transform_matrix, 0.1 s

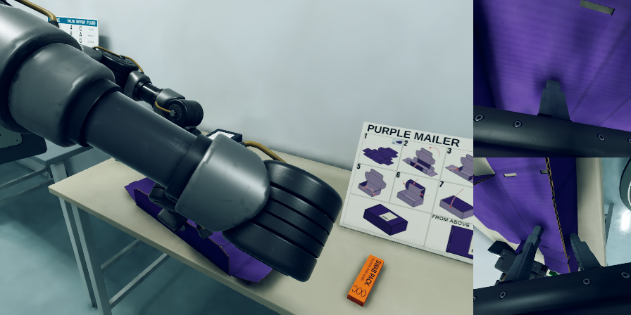R 392 -168 83, 45 44 -78, -85 -6 -52, 57. L 476 -102 17, 2 -24 -97, 100 6 1, 0. Base. Camera 39 -705 567, 61 65 -45, 73 -68 2
right matrix: 0.273 -0.851 0.449 0.392 -0.897 -0.055 0.439 -0.168 -0.349 -0.522 -0.778 0.083; gripper: 0.057
left matrix: -0.058 0.998 0.023 0.476 0.968 0.061 -0.244 -0.102 -0.245 0.008 -0.970 0.017; gripper: 0.000
base: 0.000 0.000 0.000

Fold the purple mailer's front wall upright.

right matrix: 0.276 -0.846 0.456 0.423 -0.897 -0.056 0.438 -0.168 -0.345 -0.530 -0.775 0.075; gripper: 0.056
left matrix: -0.060 0.998 0.015 0.476 0.968 0.062 -0.242 -0.101 -0.242 0.000 -0.970 0.008
